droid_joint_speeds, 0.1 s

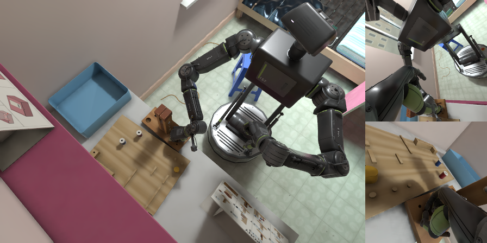R joints 58 30 -74 88 26 -96 103, 550 -206 18, 1 0 -100, 64 -77 0, 0, tips 17 35 106, 19 53 108, 7 44 68, -10 40 60, -21 40 55. L joints 98 29 -66 82 133 -102 -92, 422 67 380, 16 -31 -94, 90 44 1, 46, tips 15 -5 124, 15 -88 125, 7 -43 74, -10 -40 66, -21 -39 59. Torso joints 405. Base. Camera 806 50 1261, -27 -23 -93, -67 75 1

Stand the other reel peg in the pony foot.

[0.04, -0.01, 0.03, 0.03, 0.03, -0.07, -0.02, 1.00, 0.000, 0.000, 0.000, 0.000, 0.000, 0.000, 0.000, 0.000, -0.018, 0.001, 0.009, -0.015, -0.002, 0.013, -0.019, 0.00, 0.00, 0.00, 0.00, 0.00, 0.00, 0.00, 0.52, 0.000, 0.000, 0.000, 0.000, 0.000, 0.000, 0.000, 0.000, 0.000, 0.000, 0.000, 0.000, 0.000, 0.000, 0.000, 0.000, 0.000, 0.000, 0.00]
